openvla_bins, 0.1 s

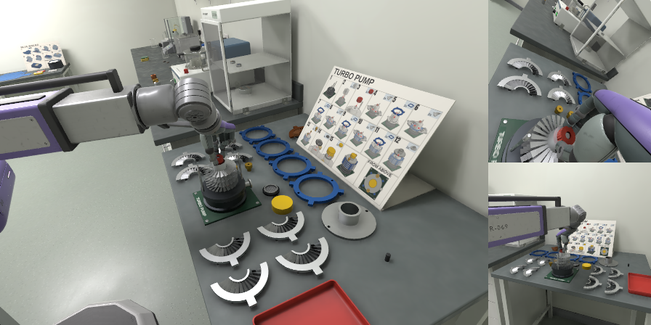R -72 -14 713, 11 83 54, 17 -55 82, 19, tips 17 30 121, 20 65 123, 4 63 122, -8 30 73, -17 31 65. Base. Camera 516, -11 -84 -54

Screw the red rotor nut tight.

128 128 128 129 138 135 7 127 125 131 128 130 129 128 131 130 128 128 126 128 128 127 128 128 128
